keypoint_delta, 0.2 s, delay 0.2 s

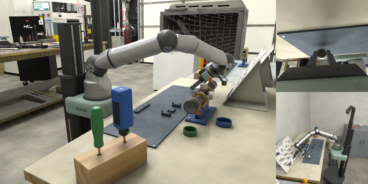R 311 344 1203, -61 71 36, -51 0 -86, 33. Base. Camera 378, 0 30 96, 100 2 0

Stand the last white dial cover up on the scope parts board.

R500511500482499472515498528 B500500500
